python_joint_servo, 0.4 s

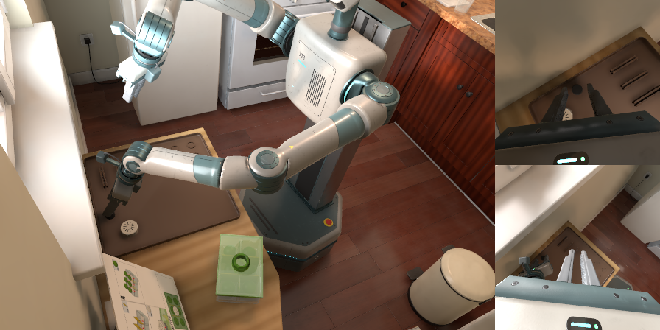R joints 122 10 -108 70 -79 102 117, 707 -121 364, 18 -39 -90, -90 -44 1, 17. L joints 84 7 -88 52 -102 61 14, 860 -14 63, 38 -24 -89, -54 -84 0, 49. Torso joints 614. Base. Camera 945 699 1041, -43 -50 -75, -83 55 11
right.servo_j([2.121, 0.172, -1.893, 1.230, -1.385, 1.784, 2.040])
right.gripper.move(0.017)
left.servo_j([1.458, 0.129, -1.543, 0.913, -1.783, 1.056, 0.244])
left.gripper.move(0.049)
torso.move(0.614)
base.move(0.000, 0.000, 0.000)

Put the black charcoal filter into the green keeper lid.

left.servo_j([1.447, 0.120, -1.544, 0.890, -1.782, 1.046, 0.229])
